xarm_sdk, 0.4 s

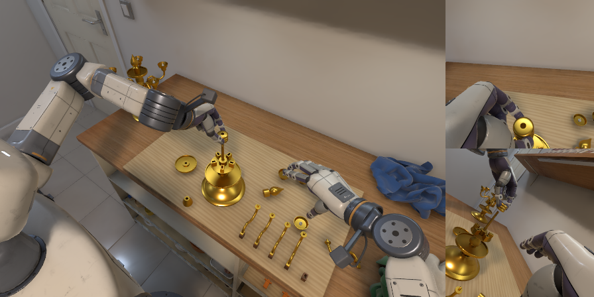R 497 -246 1090, 22 49 -84, 34 77 54, 96, tips 15 -12 123, 21 106 124, 4 106 125, -13 107 122, -28 104 102. L 516 2 1131, 25 -44 -86, -87 -50 0, 13, tips 15 -28 124, 15 -67 125, 7 -45 63, -10 -43 56, -22 -42 51. Base. Camera 131 -288 1603, 54 40 -74, 59 -81 -1
right.set_servo_cartesian([497.3, -246.3, 1090.4, 147.4, -0.2, 156.0])
right.set_gripper_position(850)
right.move_thumb(14.9, -12.1, 123.1)
right.move_index(21.1, 105.7, 124.2)
right.move_middle(4.0, 106.3, 125.3)
right.move_ring(-12.5, 106.7, 121.6)
right.move_little(-28.1, 104.4, 102.2)
left.set_servo_cartesian([515.9, 2.3, 1131.5, -179.8, -30.3, -60.1])
left.set_gripper_position(116)
left.move_thumb(15.1, -27.7, 124.0)
left.move_index(15.2, -66.9, 125.3)
left.move_middle(6.8, -44.6, 62.6)
left.move_ring(-10.1, -42.5, 56.0)
left.move_little(-22.0, -42.0, 51.1)
base.move(0.0, 0.0, 0.0)

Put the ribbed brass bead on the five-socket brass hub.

right.set_servo_cartesian([497.2, -246.4, 1090.4, 147.4, -0.2, 156.0])
right.move_thumb(14.9, -12.0, 123.1)
left.set_servo_cartesian([515.4, 2.1, 1122.1, -179.7, -30.3, -60.2])
left.set_gripper_position(0)
left.move_thumb(16.4, -44.1, 119.1)
left.move_index(17.2, -50.6, 120.7)
left.move_middle(6.8, -44.6, 62.5)
left.move_ring(-10.5, -42.0, 56.4)
left.move_little(-21.6, -42.0, 51.3)
base.move(0.0, 0.1, 0.0)
